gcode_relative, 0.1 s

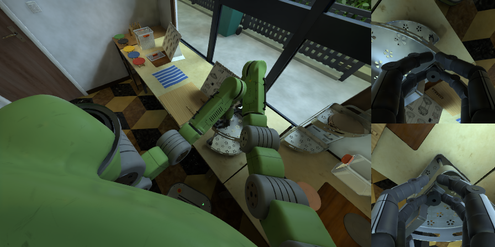R 650 -19 318, 0 0 -100, 23 -97 0, 10, tips 18 -13 146, 18 13 146, -18 20 147, -18 -18 146. L 495 32 319, 0 0 -100, -34 94 0, 1, tips 18 10 143, 18 -8 142, -18 -17 146, -18 18 146. Base. Camera 97 32 899, 47 24 -85, 45 -89 0

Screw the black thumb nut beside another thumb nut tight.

T1 G91 G1 X0.1 Y-3.1 Z-0.2 A0.0 B0.0 C-9.0 S0.0
T1 M100 (thumb) 0.0 2.9 -1.5
T1 M100 (index) 0.0 -3.9 -1.9
T1 M100 (middle) 0.0 -4.7 -2.2
T1 M100 (ring) 0.0 4.2 -2.3
T2 G91 G1 X0.0 Y0.0 Z0.0 A0.0 B0.0 C0.0 S0.0
